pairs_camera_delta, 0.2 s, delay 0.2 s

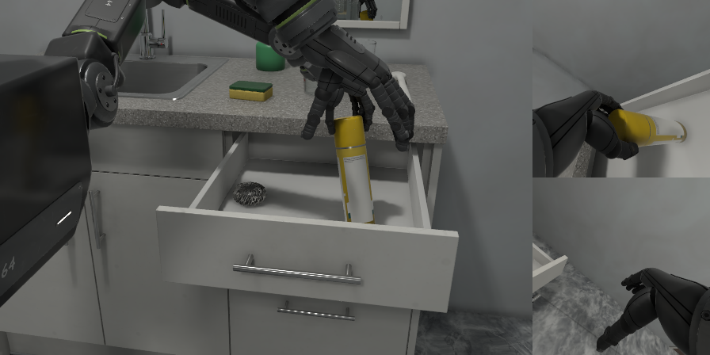R 95 -47 593, 0 92 40, 98 8 -17, 81, tips 13 -10 103, 18 89 104, 3 90 105, -11 90 102, -24 88 86. L 150 -93 1012, 4 92 40, -97 13 -22, 51, tips 13 -9 104, 18 -73 105, 3 -73 106, -10 -68 102, -24 -69 92. Camera 518, 0 -92 -40

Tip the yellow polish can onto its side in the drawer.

R: position x=+0 y=+0 z=+0 rotation rx=+0.0 ry=+0.1 rz=-0.1 | L: position x=-53 y=+15 z=+98 rotation rx=-0.1 ry=-5.4 rz=-0.2 grip=-15 thumb thumb_x=+0 thumb_y=-11 thumb_z=-1 index index_x=+0 index_y=+8 index_z=+0 middle middle_x=+0 middle_y=+4 middle_z=-1 ring ring_x=+0 ring_y=+2 ring_z=+0 little little_x=+0 little_y=-1 little_z=+0
